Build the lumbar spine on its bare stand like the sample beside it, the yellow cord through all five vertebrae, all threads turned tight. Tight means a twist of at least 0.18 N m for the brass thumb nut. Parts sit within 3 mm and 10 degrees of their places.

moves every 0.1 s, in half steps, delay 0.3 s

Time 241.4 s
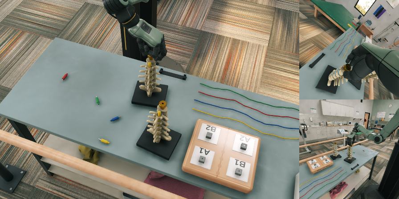C554 R498707458500600500595500469031t519531649i530581650m508581649r487548580e500674538

hold
Rt500502500i500499500m501499500
Rt500506500i500496500m501496500
Rm500496500
Rt500505500i500495500m500496500
Rt500500499i500495500m500496500
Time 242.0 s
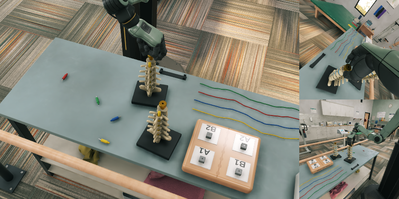C554 R498707458500600500595500469031t519531649i530581650m508581649r487548580e500674538

Ri500495500m500496500
Rt500499500i500495500m500501500
Rt501506499i500500499m500499499
Rt501511498i500499499m500498499r500500497
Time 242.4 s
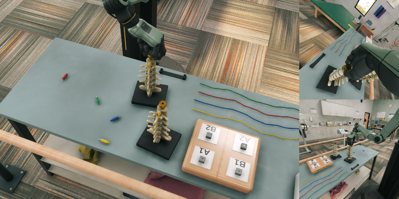C554 R498707458500600500595500469022t519535649i530576650m508577650r487548580e500674538

Rm500496499r500500496
R500500500500502500500t501507498m500497499
R503500500500514500500t500507498i499497499m499496498r500500496
R503502500500532500500
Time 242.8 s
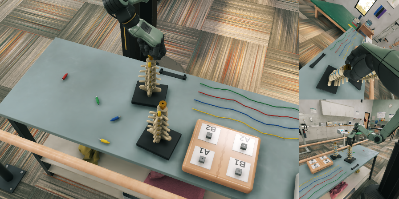C554 R498707458500600500595500469020t519536648i531575650m508576650r487548579e500674538

R500502500500556500500m500497499r500500497
R500500500499576502500t501509498m500497499r500501497
R502500501499584502500t502510498i499496499m500496499r500501497
R503502500500584500500t502511498i499495499r500501497
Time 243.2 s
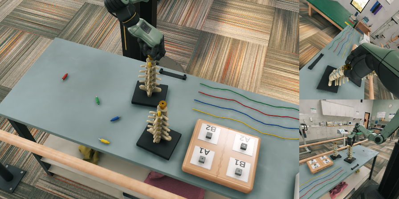C554 R498708458500600501591500458019t519536648i531574649m508575649r487548574e501676541

R501502498500580500500r500501497
R501500498499576502500
R500502500499574502500r500501498
R500502500499572502500
